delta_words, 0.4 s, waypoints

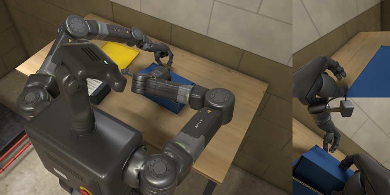R 66 905 845, 20 94 28, 55 -34 76, 59, tips 15 10 125, 24 84 125, 7 86 126, -10 41 61, -21 40 55. L 99 935 995, 30 93 -23, -89 18 -42, 18, tips 15 -30 124, 24 -63 125, 6 -63 125, -10 -40 66, -21 -39 59. Base. Camera 1870, 0 77 64, 100 0 0

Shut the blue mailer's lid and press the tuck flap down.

R left 2 down 4 near 3 tipnear 3 tipleft 2 close 14t500504500i500496500m500495499r500500500l500500500 L left 6 up 17 away 11 tipaway 0 open 6t501506500i500496500m500496500r500500499l501500499 B500500500
